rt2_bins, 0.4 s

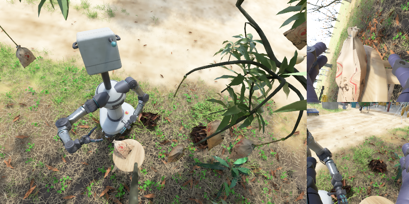R 288 -250 957, 12 99 -7, 98 -11 16, 83, tips 0 -50 96, 8 49 97, -8 49 97. L 264 -92 514, 24 -96 -13, -34 4 -94, 63, tips 0 38 96, 8 -37 97, -8 -37 97. Camera 617 -223 2084, -25 33 -91, 61 79 12

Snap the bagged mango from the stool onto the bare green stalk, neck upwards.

0 128 128 128 128 128 128 0 128 128 128 128 128 128 128 128 128 157 109 118 128 128 130 60 128 128 128 128 128 128 128 128 128
